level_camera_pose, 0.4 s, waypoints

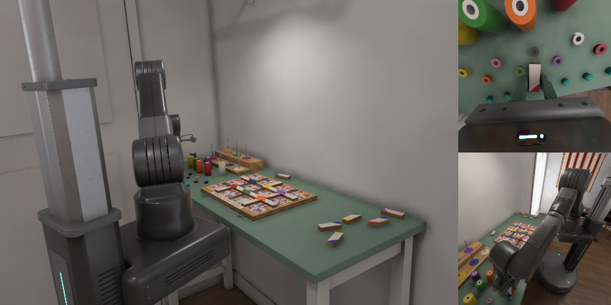R -261 459 1538, 0 100 0, 36 0 -93, 30. Base. Camera 478, -1 24 97, 100 6 0
R435615634500600500536500407030 B500500500

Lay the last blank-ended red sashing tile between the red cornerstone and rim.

R435615634500600500536500407000 B500500499
